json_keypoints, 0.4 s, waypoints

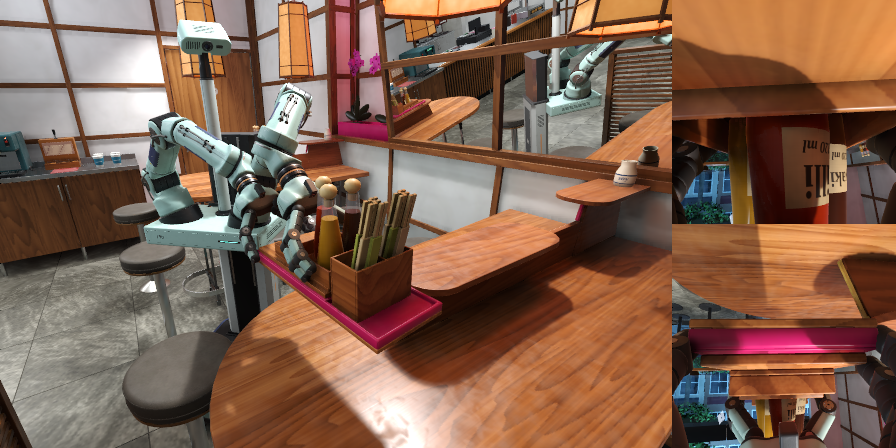R 581 530 1165, 48 67 -57, -78 63 8, 139, tips 0 -81 177, 15 81 179, -15 79 179. L 708 685 1203, 48 58 -66, -78 63 0, 119, tips 0 72 177, 15 -69 178, -15 -69 178. Camera 1272 820 1483, -91 -22 -35, -22 97 -2
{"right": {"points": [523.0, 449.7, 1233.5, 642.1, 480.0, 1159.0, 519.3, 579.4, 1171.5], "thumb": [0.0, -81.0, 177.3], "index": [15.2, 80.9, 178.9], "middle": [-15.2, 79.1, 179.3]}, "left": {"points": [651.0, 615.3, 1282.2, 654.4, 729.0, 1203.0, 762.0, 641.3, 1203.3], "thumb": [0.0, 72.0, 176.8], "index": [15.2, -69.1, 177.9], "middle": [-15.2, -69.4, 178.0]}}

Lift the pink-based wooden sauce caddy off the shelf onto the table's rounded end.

{"right": {"points": [548.2, 430.3, 1161.4, 663.8, 457.9, 1087.6, 557.4, 554.4, 1097.5], "thumb": [0.0, -48.9, 180.5], "index": [15.2, 56.0, 183.0], "middle": [-15.2, 56.0, 182.5]}, "left": {"points": [686.9, 586.0, 1212.7, 702.7, 694.5, 1133.9, 793.8, 610.7, 1134.0], "thumb": [0.0, 40.7, 176.9], "index": [15.2, -41.4, 177.9], "middle": [-15.2, -41.5, 178.0]}}
